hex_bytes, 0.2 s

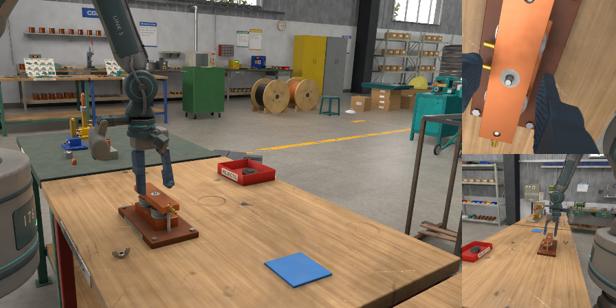R -205 327 911, 0 100 0, -84 0 -55, 55. Base. Camera 432, 1 25 97, 100 -2 0

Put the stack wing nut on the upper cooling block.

94C96F7607FB7FC8016CB800800800
